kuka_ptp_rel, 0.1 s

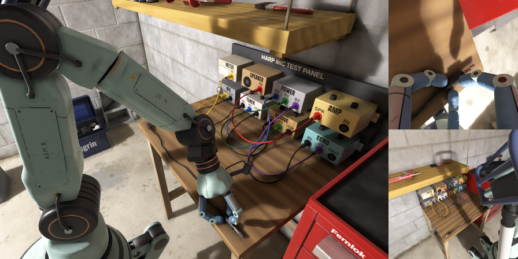R joints 15 -9 135 -43 39 165, 308 -201 10, 3 -51 -86, -83 -49 27, 22, tips 0 -19 133, 17 9 133, -16 10 133. Torso joints 8. Base. Camera 96 -428 535, 40 70 -60, 84 -53 -6

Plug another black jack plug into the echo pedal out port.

PTP_REL {A1 0.01, A2 0.33, A3 -0.12, A4 -0.17, A5 -0.14, A6 0.21}
GRIP(22.3)
